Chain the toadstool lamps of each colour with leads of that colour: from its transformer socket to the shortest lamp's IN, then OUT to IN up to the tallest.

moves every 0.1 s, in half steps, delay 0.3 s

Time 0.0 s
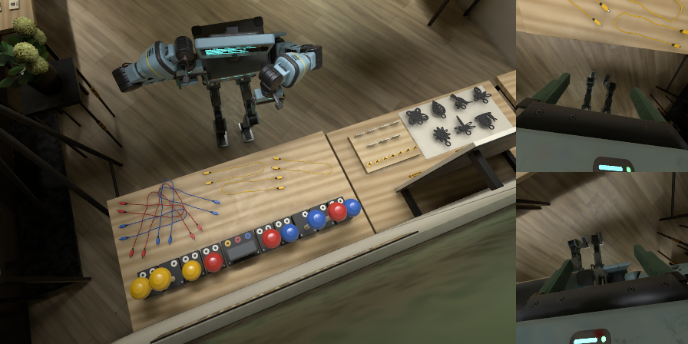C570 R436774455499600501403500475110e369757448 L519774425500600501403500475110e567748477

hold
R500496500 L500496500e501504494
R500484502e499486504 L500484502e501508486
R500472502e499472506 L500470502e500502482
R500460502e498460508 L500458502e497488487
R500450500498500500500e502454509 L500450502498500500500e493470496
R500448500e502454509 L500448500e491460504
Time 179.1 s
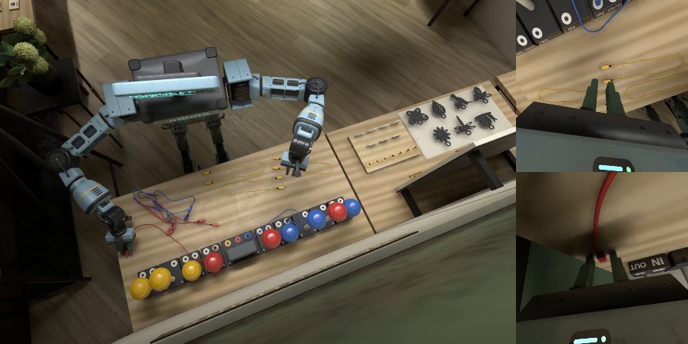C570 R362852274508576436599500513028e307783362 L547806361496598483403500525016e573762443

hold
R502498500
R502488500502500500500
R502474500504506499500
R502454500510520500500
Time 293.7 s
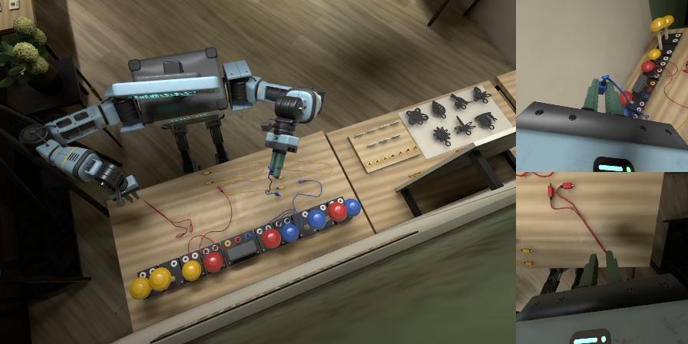C570 R378806328510598485415500447016e302751368 L520716325482545413449572548013e563744418

hold
hold
hold
L500506500e502498507
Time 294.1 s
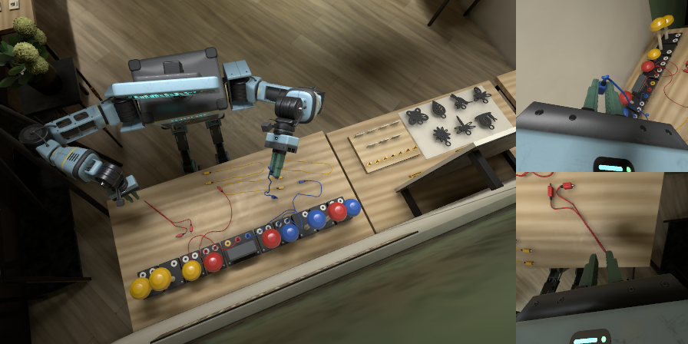C570 R378806328510598485415500447016e302751368 L520716325482545413449572548013e563744418

L500514500
L500516500
L500522500
L502538500
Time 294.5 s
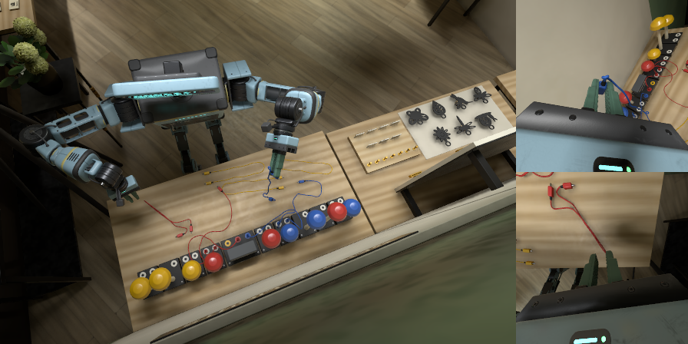C570 R378806328510598485415500447016e302751368 L520717325482545413449572548013e564744418

L501558502500496500500
L506584508501486504500
L511604513504476509500
L516612518505466512500e517530539
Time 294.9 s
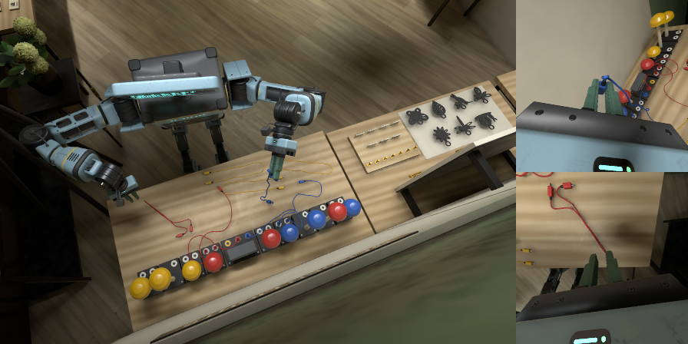C570 R378806328510598485415500447016e302751368 L520724325482545412449572547013e565747420

L520612521505460514500
L519610523504458515500
L519614523504458515500
L521618524501458515500
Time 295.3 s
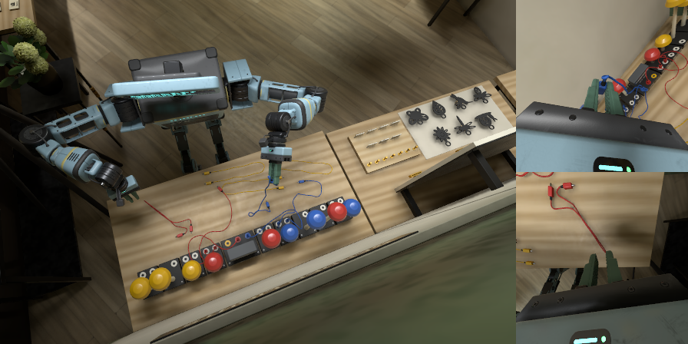C570 R378806328510598485415500447016e302751369 L523747328498546411435567536013e569755428

L521620524498458516500
L519622523498458516500e499534494
L519626523497458514500
L522626522495460513500
